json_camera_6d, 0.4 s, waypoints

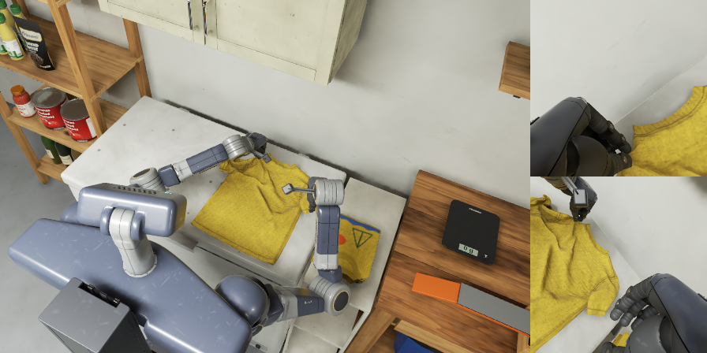R 142 82 1271, -6 63 77, 8 -77 64, 26, tips 15 26 124, 21 67 125, 4 68 125, -12 68 121, -28 70 109. L -19 -82 1560, 6 47 88, -47 79 -39, 0, tips 15 -40 125, 20 -53 126, 3 -45 124, -13 -47 121, -27 -49 109. Base. Camera 1211, 5 -63 -77
{"right": {"position": [0.142, 0.082, 1.271], "rotation": [-0.995, -0.096, 0.004, 0.077, -0.767, 0.637], "gripper": 0.026, "thumb": [0.015, 0.026, 0.124], "index": [0.021, 0.067, 0.125], "middle": [0.004, 0.068, 0.125], "ring": [-0.012, 0.068, 0.121], "little": [-0.028, 0.070, 0.109]}, "left": {"position": [-0.019, -0.082, 1.560], "rotation": [0.881, 0.391, -0.265, -0.469, 0.792, -0.390], "gripper": 0.000, "thumb": [0.015, -0.040, 0.125], "index": [0.020, -0.053, 0.126], "middle": [0.003, -0.045, 0.124], "ring": [-0.013, -0.047, 0.121], "little": [-0.027, -0.049, 0.109]}, "base": [0.000, 0.000, 0.000]}

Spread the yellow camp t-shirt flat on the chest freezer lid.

{"right": {"position": [0.141, 0.082, 1.271], "rotation": [-0.995, -0.096, 0.004, 0.076, -0.767, 0.638], "gripper": 0.026, "thumb": [0.015, 0.026, 0.124], "index": [0.021, 0.068, 0.125], "middle": [0.004, 0.068, 0.125], "ring": [-0.012, 0.068, 0.121], "little": [-0.028, 0.069, 0.109]}, "left": {"position": [-0.019, -0.088, 1.589], "rotation": [0.891, 0.382, -0.247, -0.455, 0.757, -0.470], "gripper": 0.000, "thumb": [0.020, -0.075, 0.108], "index": [0.019, -0.032, 0.117], "middle": [0.005, -0.038, 0.120], "ring": [-0.013, -0.048, 0.121], "little": [-0.027, -0.049, 0.109]}, "base": [-0.001, 0.000, 0.000]}
